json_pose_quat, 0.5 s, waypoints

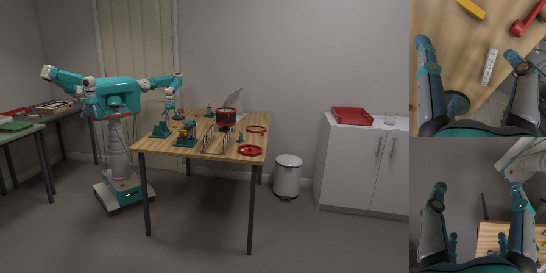R 475 -278 224, -1 0 -100, 0 100 0, 126, tips 0 -73 123, 72 0 123, 0 72 123, -72 0 123. L 316 383 62, 0 1 -100, 40 -92 -1, 114, tips 0 64 123, 92 0 112, 0 -63 123, -93 0 111. Base. Camera 2324 -721 714, -76 55 -34, 59 81 0
{"right": {"position": [0.475, -0.278, 0.224], "rotation": [0.003, -0.001, -1.000, 0.001], "gripper": 0.126, "thumb": [0.000, -0.073, 0.123], "index": [0.072, 0.000, 0.123], "middle": [0.000, 0.072, 0.123], "ring": [-0.072, 0.000, 0.123]}, "left": {"position": [0.316, 0.383, 0.062], "rotation": [0.004, -0.979, -0.205, -0.001], "gripper": 0.114, "thumb": [0.000, 0.064, 0.123], "index": [0.092, 0.000, 0.112], "middle": [0.000, -0.063, 0.123], "ring": [-0.093, 0.000, 0.111]}, "base": [0.000, 0.000, 0.000]}

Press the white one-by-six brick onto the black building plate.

{"left": {"position": [0.305, 0.360, 0.053], "rotation": [0.004, -0.876, -0.482, -0.003], "index": [0.095, 0.000, 0.109], "middle": [0.000, -0.064, 0.123], "ring": [-0.095, 0.000, 0.109]}}
